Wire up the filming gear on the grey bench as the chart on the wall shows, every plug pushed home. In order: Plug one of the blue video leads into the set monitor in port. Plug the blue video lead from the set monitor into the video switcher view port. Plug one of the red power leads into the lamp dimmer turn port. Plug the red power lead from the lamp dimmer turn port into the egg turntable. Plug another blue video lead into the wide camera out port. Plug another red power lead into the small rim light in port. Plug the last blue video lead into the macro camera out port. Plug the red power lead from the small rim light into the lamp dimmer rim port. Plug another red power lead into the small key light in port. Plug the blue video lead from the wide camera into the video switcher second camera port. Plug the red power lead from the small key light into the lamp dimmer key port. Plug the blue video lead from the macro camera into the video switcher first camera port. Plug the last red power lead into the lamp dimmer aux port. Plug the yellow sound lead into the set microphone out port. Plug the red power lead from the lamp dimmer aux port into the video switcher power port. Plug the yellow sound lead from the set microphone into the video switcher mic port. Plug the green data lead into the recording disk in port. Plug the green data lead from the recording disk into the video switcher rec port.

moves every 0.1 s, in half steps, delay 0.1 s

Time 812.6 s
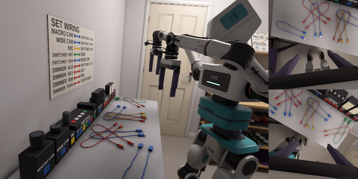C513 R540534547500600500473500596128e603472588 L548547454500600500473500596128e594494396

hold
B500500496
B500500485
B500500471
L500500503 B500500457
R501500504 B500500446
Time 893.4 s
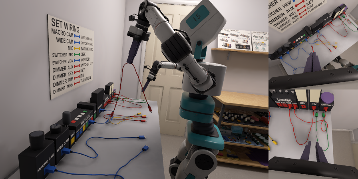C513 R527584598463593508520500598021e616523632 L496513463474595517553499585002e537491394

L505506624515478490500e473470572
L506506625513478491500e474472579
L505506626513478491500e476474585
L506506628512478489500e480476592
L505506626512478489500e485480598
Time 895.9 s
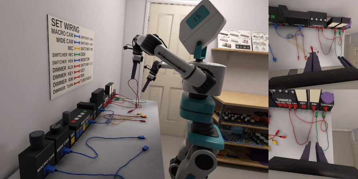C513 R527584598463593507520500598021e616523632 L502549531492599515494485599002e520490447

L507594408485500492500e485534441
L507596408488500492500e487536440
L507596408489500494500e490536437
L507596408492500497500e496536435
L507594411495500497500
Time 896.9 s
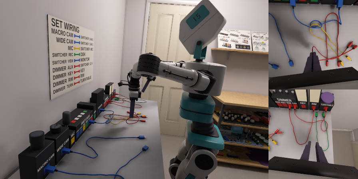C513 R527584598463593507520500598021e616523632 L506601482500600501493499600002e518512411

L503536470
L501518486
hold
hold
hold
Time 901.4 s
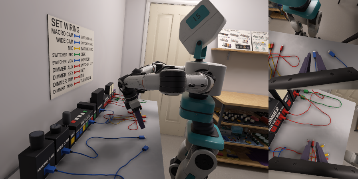C513 R507597536496594534599500512021e550526577 L522597450541591509521501402021e536520383

L500500500
hold
hold
R501510507500500500497
R499522514
R500532521500498500500
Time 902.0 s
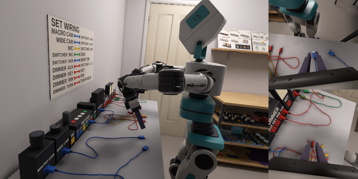C513 R507598537496594534599500512021e550526577 L522597449542591508519500402021e535520383

R500540524
R499544523500498500500
R499546520500498500500
R498538510
R500528503
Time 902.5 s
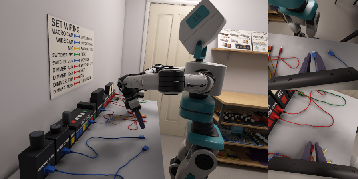C513 R507609543495594534599500514018e551532581 L522597450542591508519500402021e535520383

R500516500
R500508500
R502504493
R502502485
R503500479
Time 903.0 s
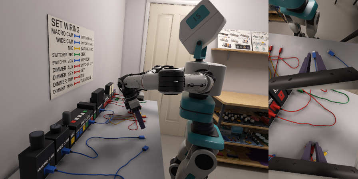C513 R507613543495594534599500514018e551535581 L522597450542591508519500402021e535520383

R504500478
R504500480
R501500483
R499502490
R500504497
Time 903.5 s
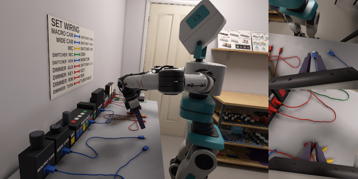C513 R508613537495594534599500514018e550535577 L522597450542591508519500402021e535520383

hold
hold
R500502497
R500502494
R501502492
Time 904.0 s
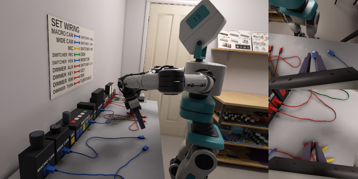C513 R508613537495594534599500514018e550536576 L522597450542591508519500402021e535520383

R502504490
hold
hold
hold
hold
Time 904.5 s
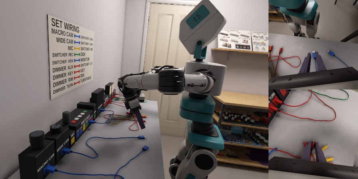C513 R508613536495594535599500514018e550536575 L522597450542591508519500402021e535520383

R500502494
R501502492
R501502492
R502504493
hold
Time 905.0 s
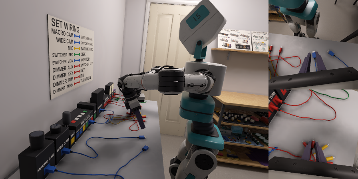C513 R508613535495594535599500514018e550536575 L522597450542591508519500402021e535520383

hold
hold
R502504496497500500482
hold
hold
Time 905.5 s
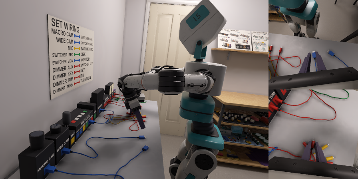C513 R508613535495594534599500514018e550536575 L522597450542591508519500402021e535520383

hold
hold
hold
R499496499
R499482499
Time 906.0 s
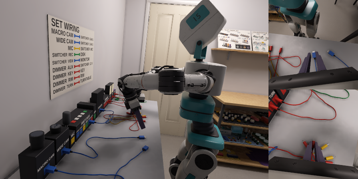C513 R508613535495594534599500514012e550536575 L522597450542591508519500402021e535520383

R502456511500498500500e502470517
R507434529500494500500e506456534 Le501494499
R514440555501490499500e516458555
R520466581501484499500
R521490596501478499500
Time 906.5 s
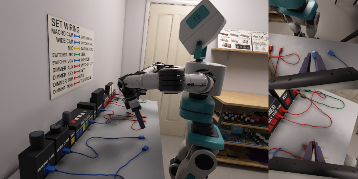C513 R510601543493594533598501520012e552528583 L522597450542591508519500402021e535519383

R515498599501472499500
R502500589501462499500
R484498576500450500500
R472494565500442500500e553488560
R465494557501438499500e551484551
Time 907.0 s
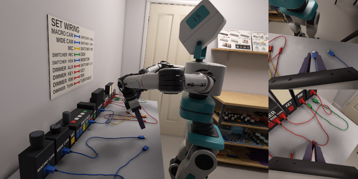C513 R510600567481594528584500555012e566526606 L522597450542591508519500402021e535519383

R459494550501436499500
R451492544500436500500
R440492537500440500500
R426494528500448500500
R415496519501454501500
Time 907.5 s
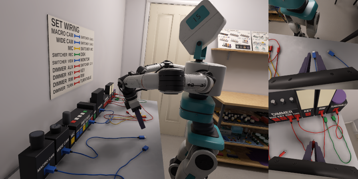C513 R497598580469594513540500592012e576524616 L522597450542591508519500402021e535519383

R407500513501458501500e466506471
R410510510500468503500e460510463
R419526508500480503500e456522456
R437534505501488501500e464524460
R459530502
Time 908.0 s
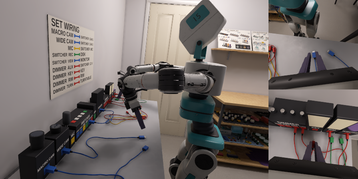C513 R473601583467594503511501599012e567528608 L522597450542591508519500402021e535519383

R480518502
R494508500
hold
hold
R500500500
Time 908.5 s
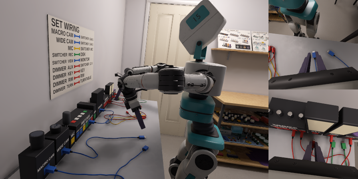C513 R469605583466594503510500599012e563530603 L522597450542591508519500402021e535519383

hold
hold
hold
hold
R486500505502500511500 L500510500500500500508
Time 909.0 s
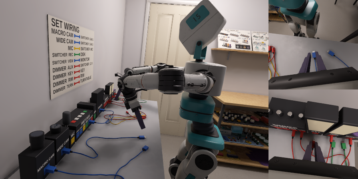C513 R469605583466594504510500599012e563530603 L522597450542591508519500402021e535519383

R474500507502500520500 L499522499
R476502506500500516500 L499534499
R481500503 L499542499
R483500502 L497546497
R484500500 L499544499
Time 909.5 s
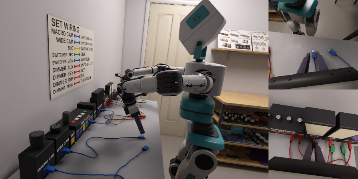C513 R464605585457590504510500599012e564532604 L522605449542590508519500402029e534521384

R486500502 L499536499
R486498502 L500526500
R476494503 L500518500
R469494504 L499514501
R471494504 L497508500
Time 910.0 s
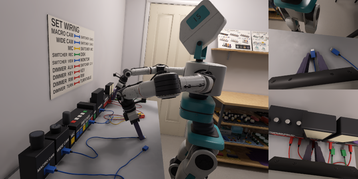C513 R461605585459591504510500599012e561533600 L522613449542591508519500402029e533524386

R479496503 L497504500
R494496500
R506496500
R507496499
L497504500500500503500
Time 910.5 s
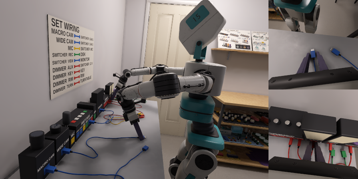C513 R460605585456590505510500599012e561533600 L522613449543590508519500402029e532524386

hold
hold
R500500500500500500500
hold
hold
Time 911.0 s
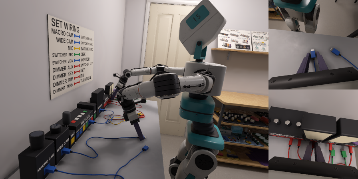C513 R460605585456590504510500599012e561533600 L522613449542590508519500402029e532524386

hold
R500500500500500500500
hold
hold
hold
R500500500500500500510 L497504500500500500471
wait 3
L499504499
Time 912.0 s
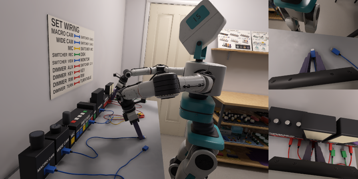C513 R460605585456590504510500599021e562533601 L522613449542590508519500402019e532524386

R504490499 L499494499
R514472498500500497500 L499478499
R528454486500508497500 L494452500501490501500
R540448464500522497500 L486430499500476500500
R547458445499536496500 L475440498500460500500
